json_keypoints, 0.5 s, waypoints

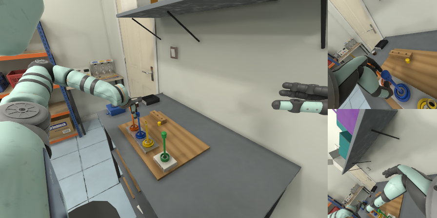R 424 -160 452, -16 99 -5, 99 15 -6, 81, tips 13 -10 103, 18 89 104, 3 90 105. L 441 401 162, 24 -9 -97, -50 -86 -4, 19, tips 14 -17 91, 14 -59 92, 6 -37 54. Base. Camera 147 -207 548, 54 69 -48, 78 -63 -3
{"right": {"points": [442.6, -278.9, 457.8, 374.3, -168.2, 455.0, 473.6, -152.8, 449.0], "thumb": [12.6, -10.3, 103.3], "index": [17.8, 89.0, 104.3], "middle": [3.4, 89.6, 105.3]}, "left": {"points": [412.3, 411.7, 278.1, 431.2, 383.8, 161.3, 450.8, 417.5, 163.0], "thumb": [14.3, -16.5, 90.9], "index": [14.2, -59.1, 91.8], "middle": [5.7, -37.3, 54.5]}, "base": [0.0, 0.0, 0.000]}

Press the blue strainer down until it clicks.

{"right": {"points": [442.5, -279.0, 457.7, 374.2, -168.3, 455.0, 473.4, -153.0, 449.0]}, "left": {"points": [407.2, 390.3, 296.6, 422.9, 357.4, 180.3, 444.3, 394.2, 180.6], "thumb": [13.8, -15.2, 90.7], "index": [13.8, -63.8, 91.7], "middle": [5.7, -36.9, 61.8]}, "base": [0.1, -0.2, 0.000]}
